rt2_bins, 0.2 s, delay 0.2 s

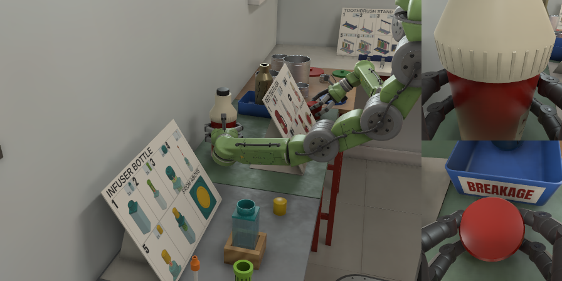R 410 -529 44, 72 13 -68, 17 -98 0, 53, tips 19 -34 146, 18 35 146, -18 35 146, -18 -34 146. L 667 -64 109, 36 -91 -18, -93 -37 0, 84, tips 18 51 147, 18 -49 146, -18 -49 147, -18 50 146. Base. Camera 158 1351 815, 33 -83 -45, -93 -36 -2

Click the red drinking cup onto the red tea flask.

0 128 128 146 128 129 130 178 128 128 128 128 128 128 128 128 128 128 128 128 128 128 128 128 128 128 115 128 128 128 128 128 128 128 128 128 128 128 128 128 128 128
